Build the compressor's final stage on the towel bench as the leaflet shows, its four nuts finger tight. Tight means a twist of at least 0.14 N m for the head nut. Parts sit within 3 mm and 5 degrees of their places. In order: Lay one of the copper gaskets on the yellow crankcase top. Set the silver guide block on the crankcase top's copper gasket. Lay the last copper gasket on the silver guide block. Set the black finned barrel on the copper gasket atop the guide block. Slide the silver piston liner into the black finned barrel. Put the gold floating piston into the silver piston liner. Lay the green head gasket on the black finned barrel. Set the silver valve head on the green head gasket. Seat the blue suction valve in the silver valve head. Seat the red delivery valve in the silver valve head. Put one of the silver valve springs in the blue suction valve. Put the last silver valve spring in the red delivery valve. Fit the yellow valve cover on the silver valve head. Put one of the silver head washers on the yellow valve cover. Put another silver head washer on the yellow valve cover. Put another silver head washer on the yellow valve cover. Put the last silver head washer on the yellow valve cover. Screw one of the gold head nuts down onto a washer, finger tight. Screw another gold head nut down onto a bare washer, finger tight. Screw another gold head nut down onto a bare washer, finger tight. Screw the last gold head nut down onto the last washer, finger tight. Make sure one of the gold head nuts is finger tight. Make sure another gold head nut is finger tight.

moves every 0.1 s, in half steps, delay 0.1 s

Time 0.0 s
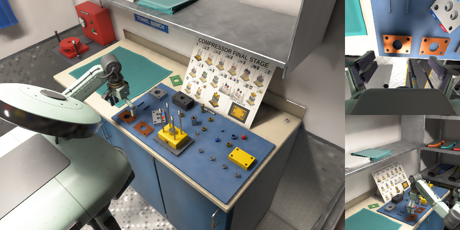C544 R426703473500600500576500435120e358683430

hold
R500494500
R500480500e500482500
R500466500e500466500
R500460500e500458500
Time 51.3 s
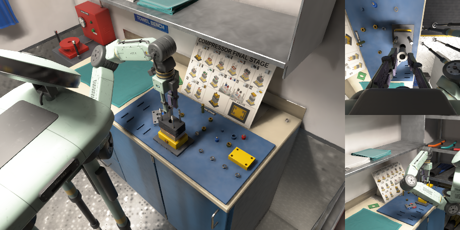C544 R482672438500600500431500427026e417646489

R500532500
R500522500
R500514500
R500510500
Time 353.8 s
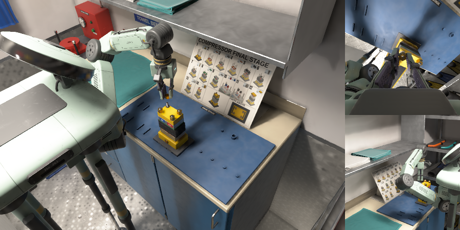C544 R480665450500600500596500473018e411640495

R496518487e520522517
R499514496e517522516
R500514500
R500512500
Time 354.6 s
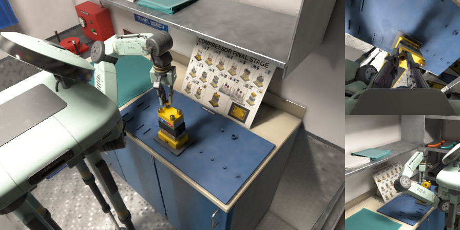C544 R479670447500600500596500473018e414644498

R500504500
R500508500
R500510500
R500508500500508500500
R500506500500546500500
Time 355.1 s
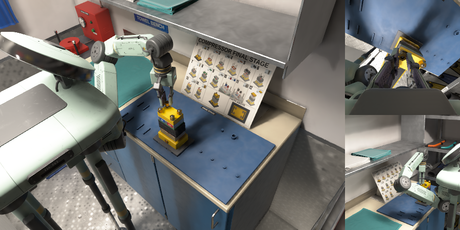C544 R479672447500600500596500472018e414646499

R500502500500588500500e556550531
R500502500500606500500e544538522
R500502500500610500500e522520510
R500502500500610500500e514512504
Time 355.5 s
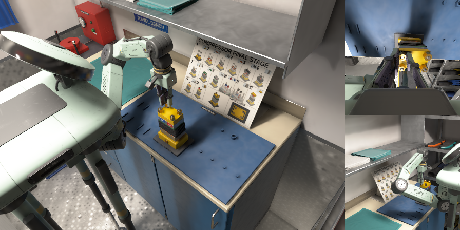C544 R479672447500600500560500420018e423653504

R498502501500612500500e514514504
R498502501500608500500e508510504
R498502501501610502500e503502501
R498502501501608502500e500500500
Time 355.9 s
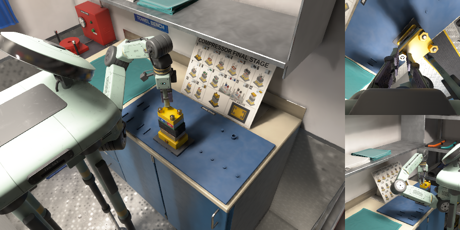C544 R479672447500600500480500402018e425655504

R498502501500610500500e498500501
R499502503500610500500e498500501
R499502503501610502500e498500501
R499502503500608500500e499500498
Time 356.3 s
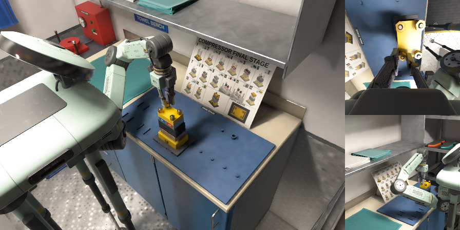C544 R479672447500600500414500449018e425655504

R499502503500612500500e498502501
R501502502502610499500e500500500
R501502502502610499500e500500500
R501502502500608500500e498500501
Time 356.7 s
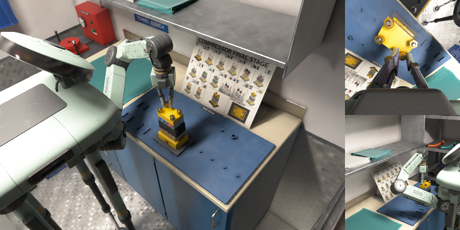C544 R479672447500600500405500531018e425655504

R501502502500608500500e497498499
R501502502502608499500e498500501
R501502502500602500500e500500500
R501502502500564500500e500500500
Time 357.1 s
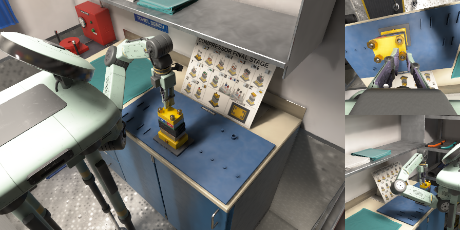C544 R479672447500600500458500591018e425655504

R501502502500520500515
R501502502500502500508
hold
hold
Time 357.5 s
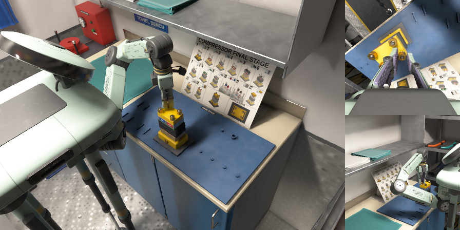C544 R479672447500600500475500597026e425655504

R502500499500492500500
R502500499500454500500e464468486
R500500500500412500500
R497498499500392500500e424432459
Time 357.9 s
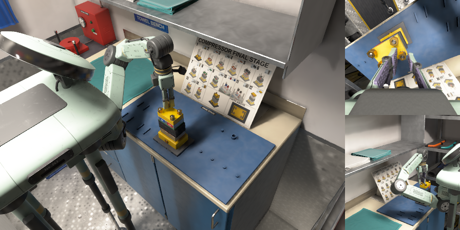C544 R480672447500600500453500588026e418649501

R498500501500390500500e451456469
R500500500500392500500e484488490
R503500501500390500500e497498499
R500500500500394500500e495496497
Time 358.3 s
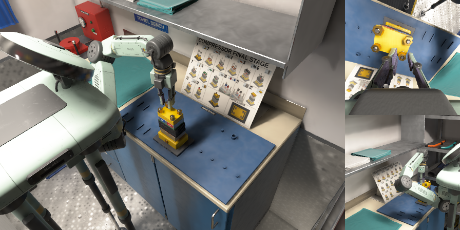C544 R479672447500600500403500523026e412643497

R500500500500392500500e501504504
R500500500500392500500e503506503
R500500500500392500500e500500500
R500500500502392499500e503502501
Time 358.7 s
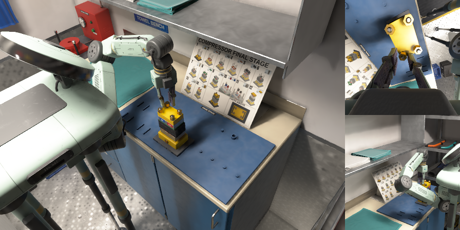C544 R479672447500600500417500444026e411643497

R500500500502390499500e503500501
R500500500500392500500e497498499
R500500500500390500500e498500501
R500500500500390500500e501502502
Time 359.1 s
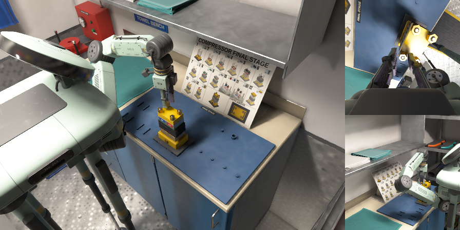C544 R479672447500600500486500401026e411643497

R500500500500390500500e498500501
R500500500500390500500e496498499
R500500500499390498500e501504504
R500500500499388498500e503504503
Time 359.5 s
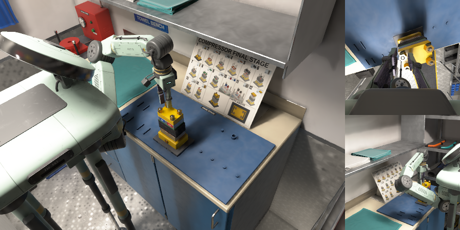C544 R479672447500600500563500423026e411643497

R500500500500396500500e497498499
R500500500500438500500e497498497
R500500500500478500500
hold
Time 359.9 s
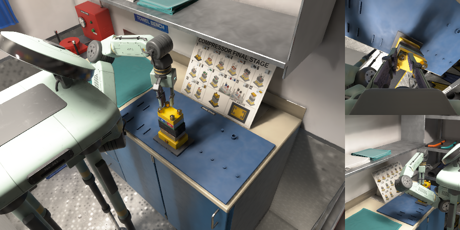C544 R479672447500600500596500472026e411643497

hold
R500500500500502500483
hold
hold
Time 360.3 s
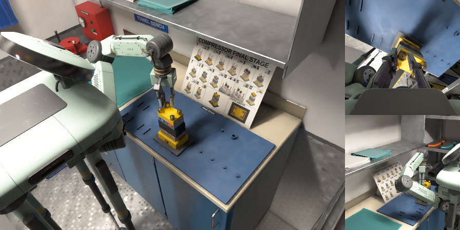C544 R479672447500600500596500473022e411643497

hold
hold
hold
hold
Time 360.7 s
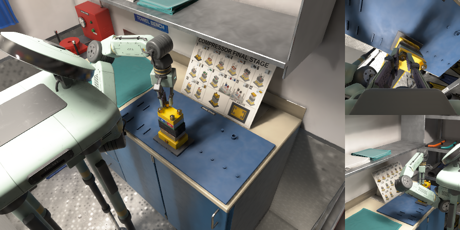C544 R479672447500600500596500472018e411643497

hold
R499500498500546500500
R499500498500592500500
R499500498498610501500
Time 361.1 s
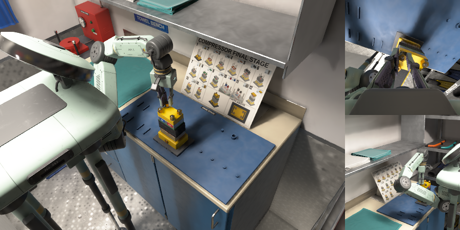C544 R479672447500600501582500443017e418649501

R499500498498612501500e556548524
R498500501501610502500e521516508
R498500501500612500500e504504501
R498500501500610500500e500502500
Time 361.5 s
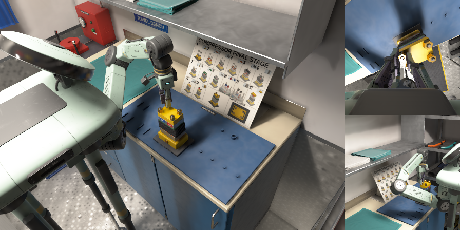C544 R480672447500600500510500401017e425655504

R498500501501608502500e499496498
R498500501501610502500e500498500
R498500501500612500500e500500500
R499500503500610500500e498500501
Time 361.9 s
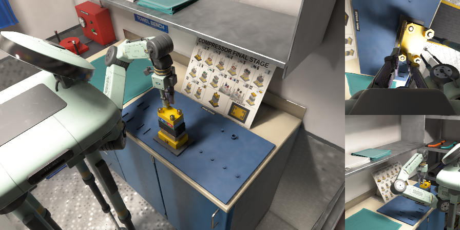C544 R479672447500600500433500425017e425655504

R499500503500608500500e497500499
R499500503502606499500e497500499
R499500503502608499500e498500501
R499500503500612500500e498500501
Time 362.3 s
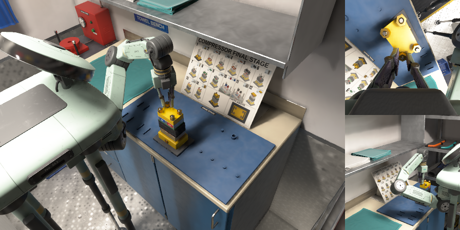C544 R479672447500600500400500498017e425655504

R501500502500612500500e498500501
R501500502500610500500e498500501
R501500502500610500500e498500501
R501500502500608500500e498500501
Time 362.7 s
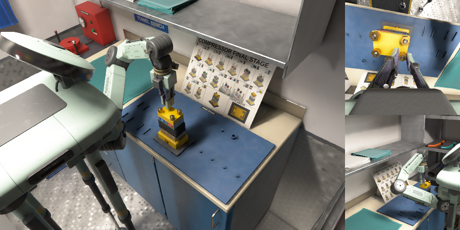C544 R479672447500600500432500574017e425655504

R501500502500602500500e498500501
R503500501500564500500e498500501
R503500501500522500515
R503500501500504500508
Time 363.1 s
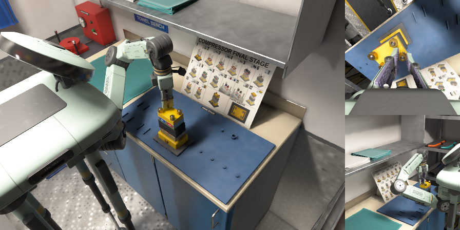C544 R479672447500600500475500597018e425655504

hold
hold
R500500500500490500500
R500500500500452500500e460468487
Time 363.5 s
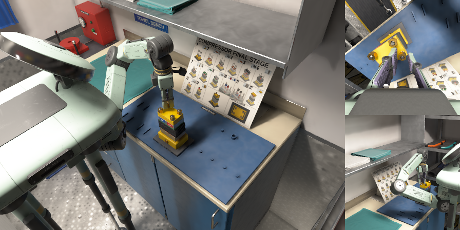C544 R479673447500600500473500596026e425655504

R498500501500412500500
R497498499502392499500e422432459
R500500500501390497500e449456470
R500500500499392498500e485490492
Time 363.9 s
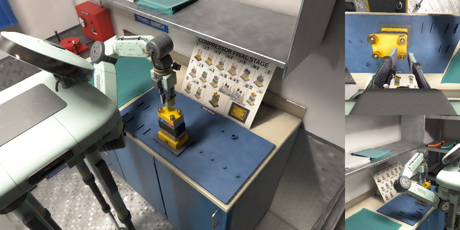C544 R479672447500600501415500552026e412643498

R501500502497392499500e496500499
R501500502500392500500e495496497
R500500500500390500500e504502501
R502500499500388500500e505504503
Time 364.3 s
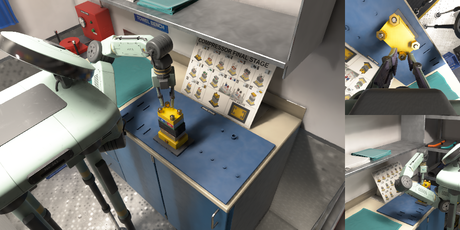C544 R479672447500600500404500472026e411643497

R500500500500392500500e500498500
R500500500500390500500e495496497
R500500500500392500500e501502502
R500500500500390500500e503502501
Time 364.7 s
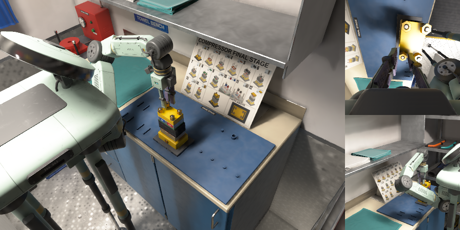C544 R479673447500600500456500410026e411643497

R500500500500390500500e497498499
R500500500500392500500e500500500
R500500500500390500500e503502501
R500500500500390500500e500500500
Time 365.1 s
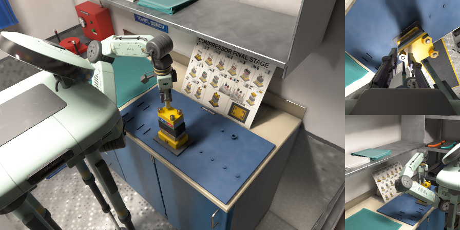C544 R479673447500600500537500407026e411643497

R500500500500392500500e503504503
R500500500500392500500e503504503
R500500500500398500500e497498499
R500500500500438500500e495496497
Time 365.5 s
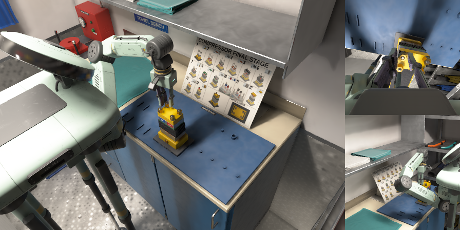C544 R479673447500600500593500464026e411643497

R500500500500480500500
hold
hold
R500500500499500498483
hold
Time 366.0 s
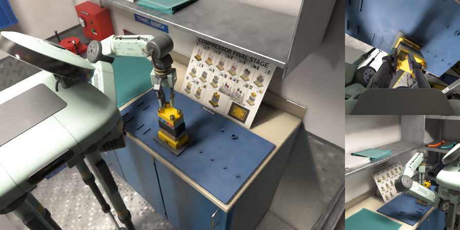C544 R479673447500600500596500472026e411643497

hold
hold
hold
hold
